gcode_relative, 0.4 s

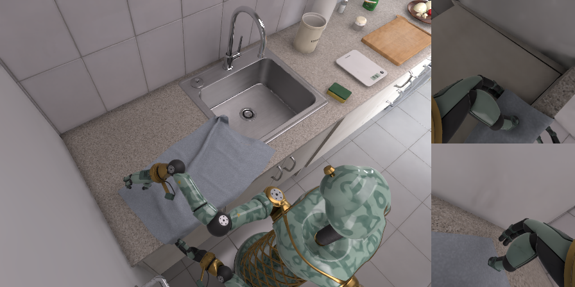R 422 -507 966, 24 -19 -95, 75 -59 31, 35, tips 13 16 105, 18 63 105, 3 63 105. L 399 -296 847, 24 -84 49, -14 47 87, 42, tips 13 -12 104, 18 -66 105, 4 -67 105. Camera 453 -81 1867, -35 -39 -85, -80 60 5

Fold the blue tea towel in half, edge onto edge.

T1 G91 G1 X0.0 Y0.3 Z0.2 A0.0 B0.0 C0.0 S35.0
T2 G91 G1 X-0.5 Y5.6 Z15.6 A0.0 B0.0 C0.0 S42.6
